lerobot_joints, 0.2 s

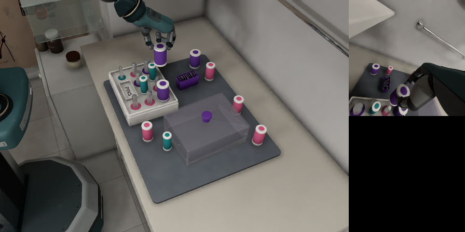R joints 0 4 105 33 15, 590 19 213, 4 16 -99, 98 -21 0, 19, tips 15 21 124, 16 68 125, 7 44 65. Torso joints 475. Base. Camera 498 -725 773, 12 64 -76, 99 -17 1
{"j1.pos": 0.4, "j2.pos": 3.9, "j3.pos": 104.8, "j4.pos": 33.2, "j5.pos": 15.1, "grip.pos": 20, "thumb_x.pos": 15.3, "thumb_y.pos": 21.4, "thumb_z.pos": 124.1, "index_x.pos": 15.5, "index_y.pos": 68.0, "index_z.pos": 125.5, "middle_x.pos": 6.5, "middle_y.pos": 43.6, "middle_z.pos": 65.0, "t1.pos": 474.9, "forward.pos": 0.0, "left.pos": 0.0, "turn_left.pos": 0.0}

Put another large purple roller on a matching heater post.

{"j1.pos": -1.5, "j2.pos": -2.9, "j3.pos": 111.6, "j4.pos": 33.7, "j5.pos": 15.1, "grip.pos": 5, "thumb_x.pos": 16.1, "thumb_y.pos": 33.2, "thumb_z.pos": 122.1, "index_x.pos": 16.9, "index_y.pos": 56.6, "index_z.pos": 122.6, "middle_x.pos": 6.5, "middle_y.pos": 43.6, "middle_z.pos": 63.1, "t1.pos": 474.9, "forward.pos": 0.0, "left.pos": 0.0, "turn_left.pos": 0.0}
